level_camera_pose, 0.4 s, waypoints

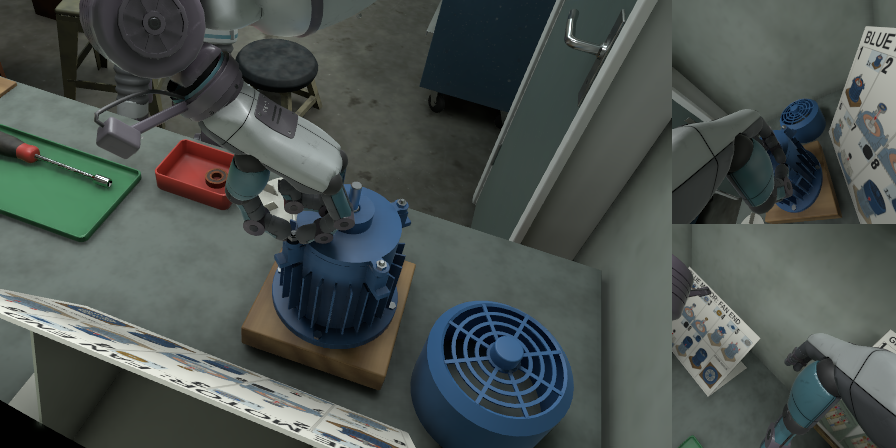R -383 256 434, 0 100 0, -4 0 -100, 119, tips 21 -14 152, 30 130 154, 6 130 155. L 8 440 382, 8 100 0, -100 8 3, 0, tips 24 -47 134, 27 -71 136, 9 -54 87. Base. Camera 621, 9 73 67, 99 -12 0
R404564358500600500496500400119t500500500i500500500m500500500 L502610345508600500400508503000t500500500i500500500m500500500 B500500500

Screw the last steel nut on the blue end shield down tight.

L502610345505600498409505541000t501493496i502510495m500500493
